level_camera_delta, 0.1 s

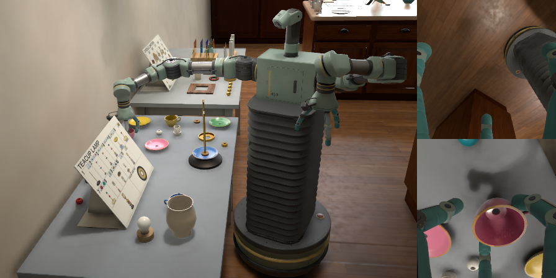R -436 905 1808, 0 100 0, -22 0 97, 73, tips 0 -42 146, 41 20 147, -41 20 147. L 374 633 1243, 0 100 0, -89 0 46, 142, tips 0 82 147, 71 -41 147, -71 -41 147. Base. Camera 1704, -1 47 89, 100 3 0

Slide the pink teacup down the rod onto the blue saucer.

R515466492500506500485t500500500i491498499m508498499 L500500500500500500500 B500500500
